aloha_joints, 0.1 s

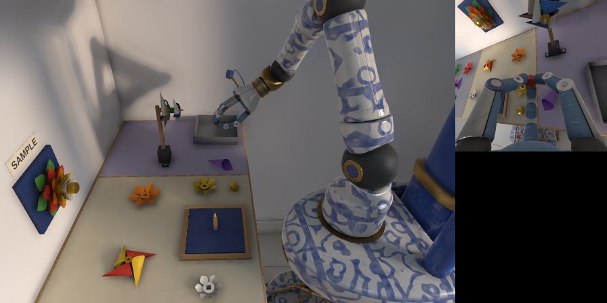R joints 65 25 -13 117 72 69 11, 362 -344 182, 81 19 -55, -34 -61 -71, 11, tips 0 -14 146, 12 7 146, -11 7 146. Torso joints 480. Base. Camera 413 467 660, -8 -80 -59, -100 10 0
[1.138, 0.442, -0.223, 2.038, 1.253, 1.196, 0.187, 0.08, 0.000, -0.014, 0.146, 0.012, 0.007, 0.146, -0.011, 0.007, 0.146, 0.480, 0.000, 0.000, 0.000]

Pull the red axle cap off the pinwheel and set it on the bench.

[1.076, 0.399, -0.262, 2.035, 1.104, 1.142, 0.355, 0.10, 0.000, 0.010, 0.132, -0.015, -0.010, 0.125, 0.015, -0.010, 0.126, 0.480, 0.000, 0.000, 0.000]
